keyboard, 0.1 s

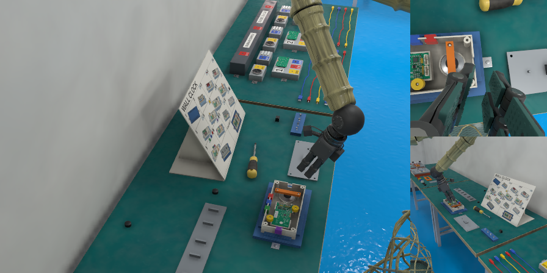R 320 982 1214, -31 92 24, 62 0 79, 22. Base. Camera 1105, 0 58 81, 100 0 0

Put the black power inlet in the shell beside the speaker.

B -1 0 -0.5
